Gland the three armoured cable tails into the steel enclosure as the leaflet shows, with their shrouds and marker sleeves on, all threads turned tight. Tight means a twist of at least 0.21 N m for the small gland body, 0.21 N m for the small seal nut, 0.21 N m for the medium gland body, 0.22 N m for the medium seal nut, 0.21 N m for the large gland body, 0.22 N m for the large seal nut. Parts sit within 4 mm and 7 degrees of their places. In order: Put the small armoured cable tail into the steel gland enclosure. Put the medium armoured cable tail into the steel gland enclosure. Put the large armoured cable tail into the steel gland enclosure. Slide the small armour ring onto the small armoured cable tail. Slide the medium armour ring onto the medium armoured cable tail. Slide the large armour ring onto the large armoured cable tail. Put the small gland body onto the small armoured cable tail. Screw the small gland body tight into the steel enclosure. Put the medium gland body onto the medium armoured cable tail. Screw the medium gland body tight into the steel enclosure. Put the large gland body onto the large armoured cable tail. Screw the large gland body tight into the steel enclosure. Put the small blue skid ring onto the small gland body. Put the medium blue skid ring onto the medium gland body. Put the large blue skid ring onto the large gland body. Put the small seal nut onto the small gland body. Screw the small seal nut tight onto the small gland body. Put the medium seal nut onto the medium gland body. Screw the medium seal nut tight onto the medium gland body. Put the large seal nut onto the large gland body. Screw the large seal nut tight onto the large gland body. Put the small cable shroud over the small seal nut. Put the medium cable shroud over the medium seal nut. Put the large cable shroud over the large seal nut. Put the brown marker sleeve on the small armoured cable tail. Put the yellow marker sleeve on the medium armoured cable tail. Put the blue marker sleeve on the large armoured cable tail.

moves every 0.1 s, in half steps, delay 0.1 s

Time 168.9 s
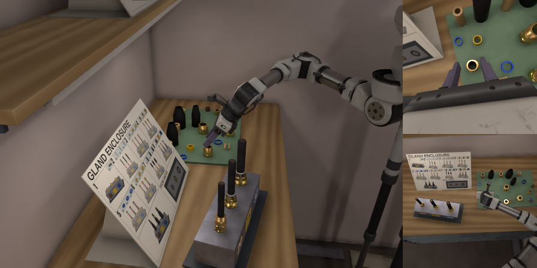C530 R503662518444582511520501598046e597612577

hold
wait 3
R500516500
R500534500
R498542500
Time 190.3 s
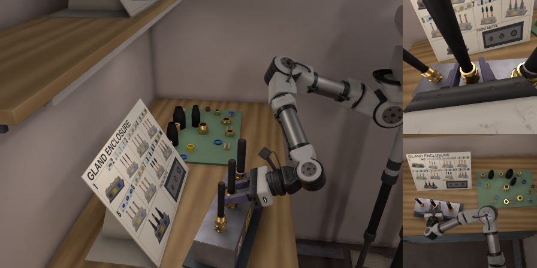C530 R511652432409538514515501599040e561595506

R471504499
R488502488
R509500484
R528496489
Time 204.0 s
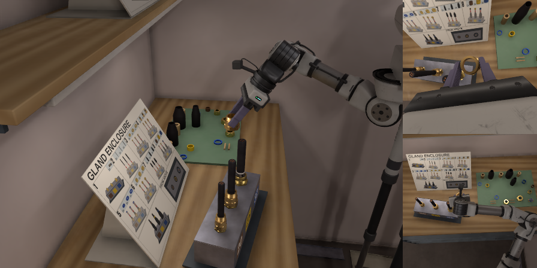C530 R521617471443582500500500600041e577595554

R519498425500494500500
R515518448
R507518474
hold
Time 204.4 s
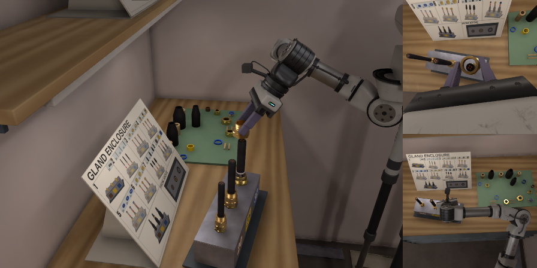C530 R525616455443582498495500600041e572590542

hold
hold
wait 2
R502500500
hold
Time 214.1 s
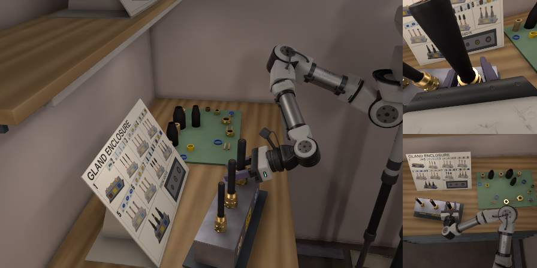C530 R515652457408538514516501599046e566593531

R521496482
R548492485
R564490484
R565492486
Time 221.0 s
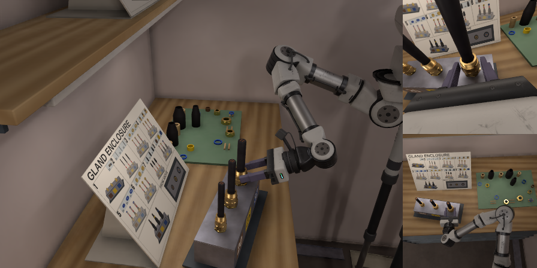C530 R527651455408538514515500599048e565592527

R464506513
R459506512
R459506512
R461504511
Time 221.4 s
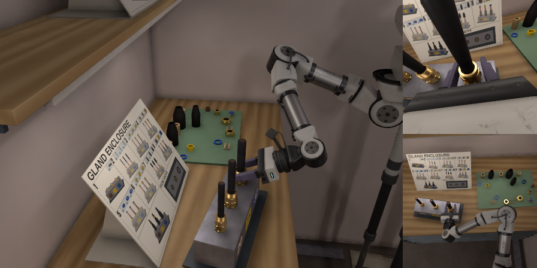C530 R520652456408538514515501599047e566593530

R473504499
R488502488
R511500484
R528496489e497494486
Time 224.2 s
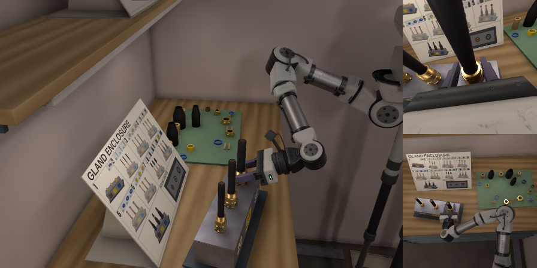C530 R520652455409538515516500599047e565593528

R541494488
R528498495
R516500501499500496500
R509502502497498486500
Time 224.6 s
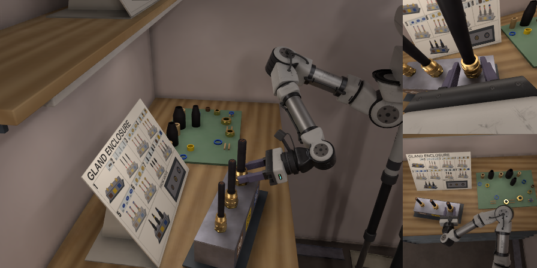C530 R526651454408537515516500599047e565593526

R502504502496496476500e512494532
R498506500495496470500
R494506501494496469500
R496508501494496469500
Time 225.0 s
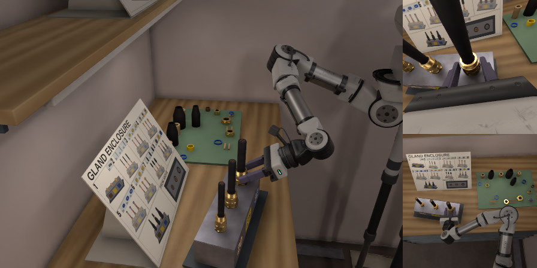C530 R527652454416553511513500599046e566593531

R498506500495496470500
R498506498497494470500
R496506499497494470500
R496506501497494470500
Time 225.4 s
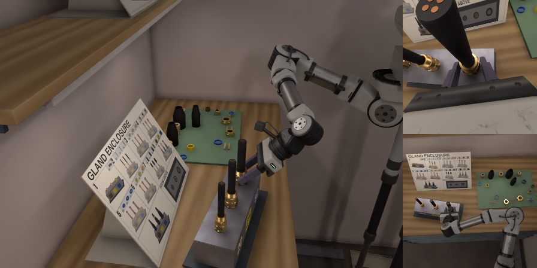C530 R526654454430571507510500600046e568594538

R498506500497496472500
R500502500497498484500
hold
R500500500
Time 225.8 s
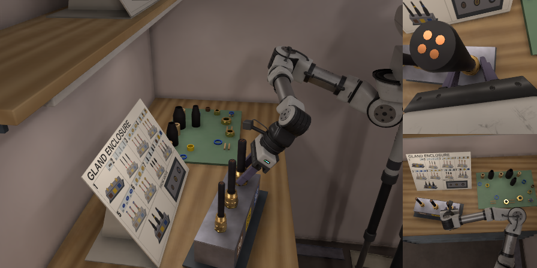C530 R526654455441581504507501600046e569596541

R500500500500500500460
R500500500500500500460
R500500500500500500460
R500500498500500500490
R500500498500500500490
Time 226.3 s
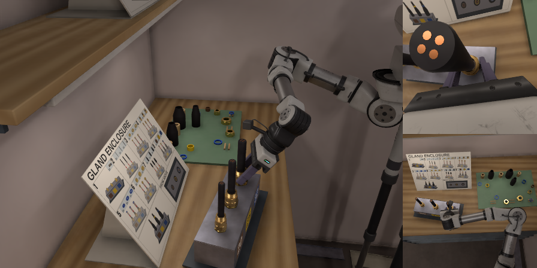C530 R526654455441581504507500600043e569596541

R500500498500500500490
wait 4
R500500500500512500500
R500500500500526500500
R500500502500534500500
R502500500500534500500
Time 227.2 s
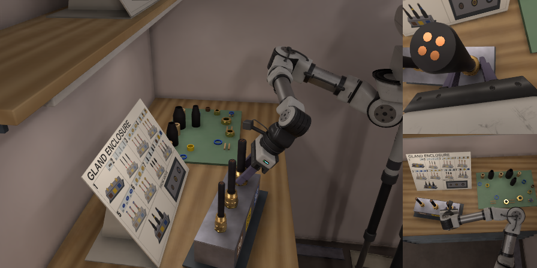C530 R525654455442581508514500599044e568596539

R500500500500534500500
R500500500500536500500
R500500500498534500500e489494463
R502500500500532500500
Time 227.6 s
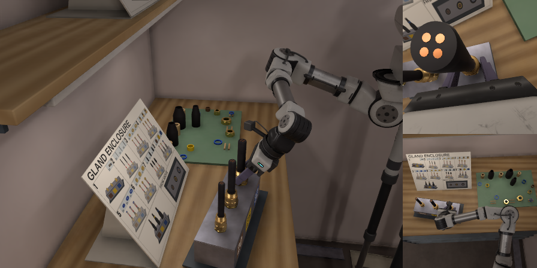C530 R525654455445581522537500593047e565596531

R502500500500532500500
R502500500498530500500
R500500500498520500500
hold
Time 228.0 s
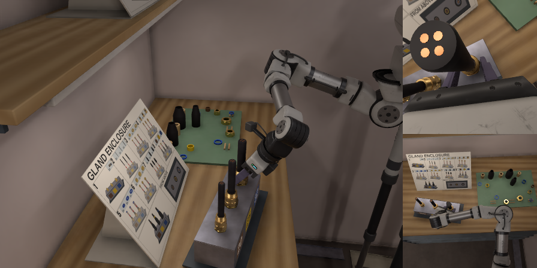C530 R526654455451581533556500583046e563595524

hold
R500500500500500500512
hold
hold
hold
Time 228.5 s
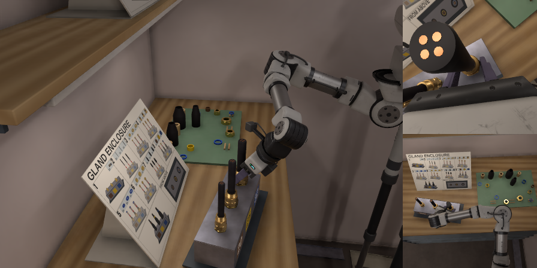C530 R526654455452581534559500581045e563595524

hold
hold
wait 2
R520488486
R542476476500502500500
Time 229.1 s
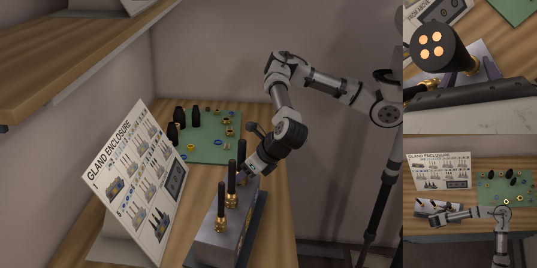C530 R526654455453581534559500581058e563595524

R565460476500508500500
R579452489500516500476
R581452520500522500500
R571460552500524498500
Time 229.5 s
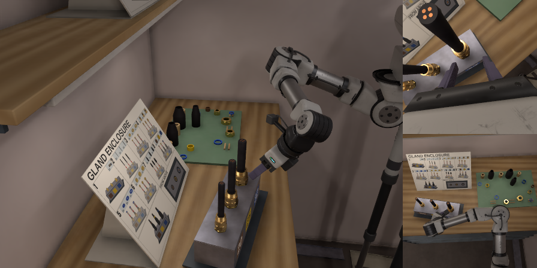C530 R541645452455581538565501576058e564591519

R543474581500524498500e533464559
R520492600502522498500e544458575
R505504607502520500500
R497508606500520500500
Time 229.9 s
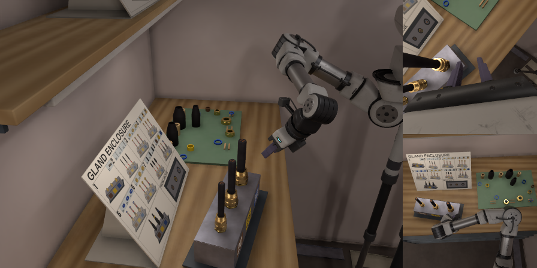C530 R549641470462581545576500565034e570583531

R493510607500518498500
R493510607500518498500
R493510605500518500500
R493510605502518500500e554514573
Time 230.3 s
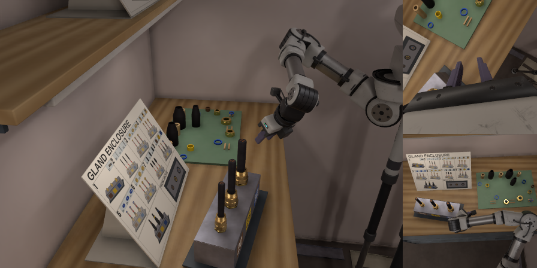C530 R547643493469582549584500554034e580584549

R493510605502516500500e558516571
R493508605500516500500e563514566
R495508605500518500500e564512559
R495510605500518500500
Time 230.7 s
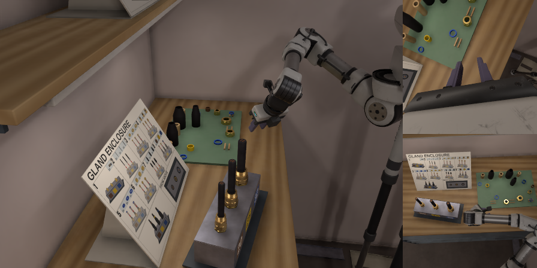C530 R545645515475582552590500543034e593587565

R493510605500516500500
R493510605500516500500
R493510603500518500500
R494510603500518500500
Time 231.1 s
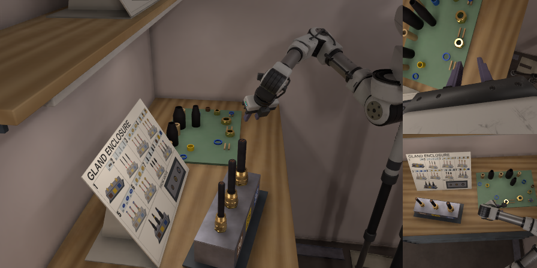C530 R544648538482582555595500531034e606589576

R495510605502516500500
R493508605502516502500
R493510603500518500500
R492512601500518500500
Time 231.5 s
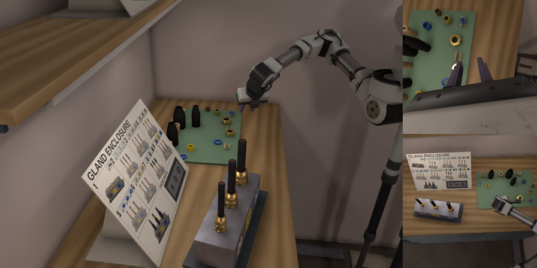C530 R542650560489582557598500518034e617591582

R490518601500520500500
R488524600500524502500
R483532597500528502500
R478540589500530500500
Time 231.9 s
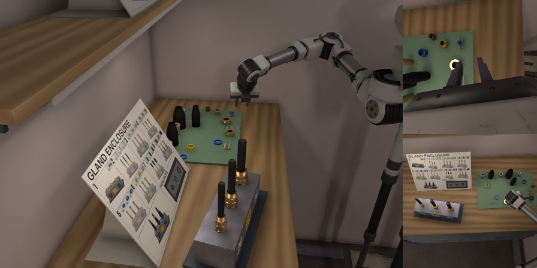C530 R540654582499582557600500502034e622595584

R474546580500532500500
R474550570500534500500
R477546553502530502500
R482538536502524502500
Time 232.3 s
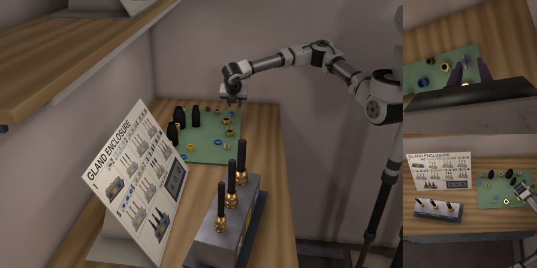C530 R534664599513583555597499477034e615602584

R489520518500514500500
R495506505500504500500
hold
hold
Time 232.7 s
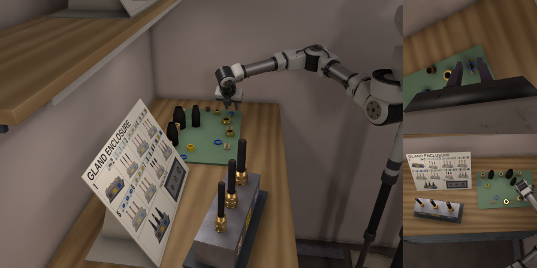C530 R532668602518583554595500469034e610606583

hold
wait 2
R498514500
R498528500
R500528500
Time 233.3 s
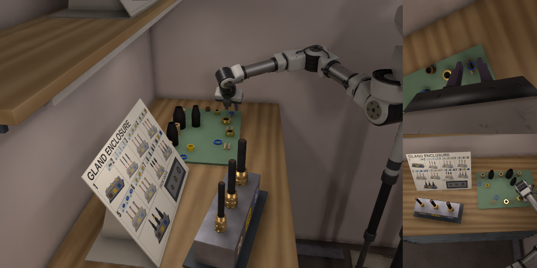C530 R532670602518582554595500469034e610607583

R500516500
R500506500
hold
hold
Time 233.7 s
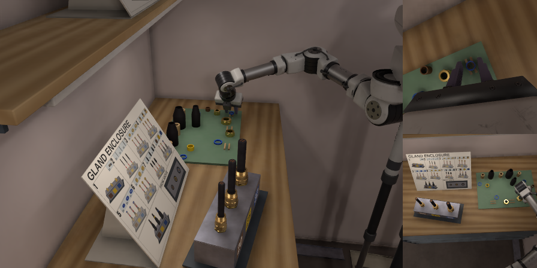C530 R532673602518582554595500469034e609609583

R500500500500500500466
hold
hold
hold
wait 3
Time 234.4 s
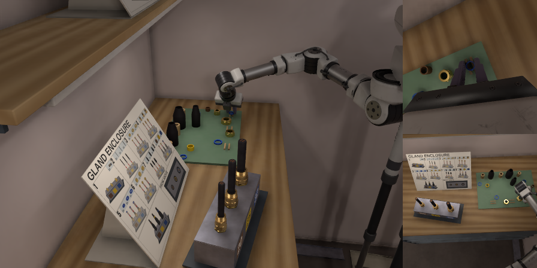C530 R532673602518582554595500469021e609609583

hold
R495482485500488500500
R492466465500476500500
R488452445500470500500
R485450432500466500500
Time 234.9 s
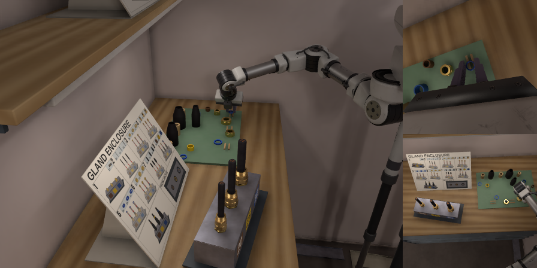C530 R531670599513582555597500478021e611606583

R484452415500466500500e503474495
R485458405500470500500
R485466399500474500500
R485470397500476500500
